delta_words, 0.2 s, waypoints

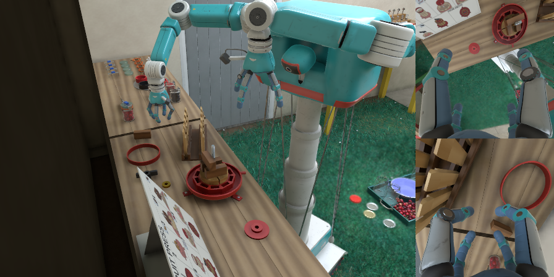R -224 706 1307, 1 100 -1, -98 1 22, 51, tips 0 -32 123, 32 0 123, 0 32 123, -33 0 123. L 121 402 852, 0 100 0, -71 0 71, 126, tips 0 73 123, 73 0 123, 0 -73 123, -73 0 123. Base. Camera 1664, -2 53 85, 100 3 0

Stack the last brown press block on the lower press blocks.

R left 52 down 25 away 23 cw 13 open 1t500500500i499500500m500499500r500500500 L right 0 B500500500
